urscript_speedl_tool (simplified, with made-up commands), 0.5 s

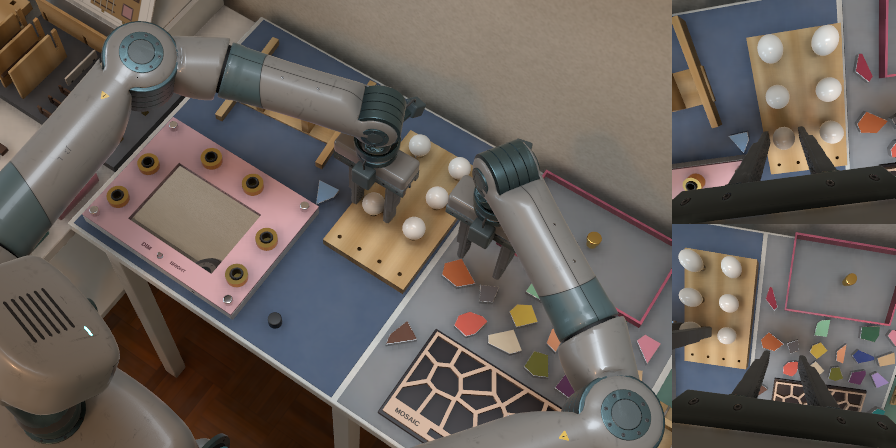R 203 1333 647, 0 100 0, 82 0 -58, 52. L 41 1398 780, -1 100 0, 82 1 -58, 52. Base. Camera 2226, -1 88 47, 100 2 0

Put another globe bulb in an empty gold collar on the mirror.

right: speedl(in_tool([0.000, 0.000, 0.000, 0.00, 0.00, 0.00]), a=5)
right: rq_move(151)
left: speedl(in_tool([0.001, -0.001, 0.000, 0.00, 0.00, 0.00]), a=5)
left: rq_move(189)
set_base([0.000, 0.000, 0.000])
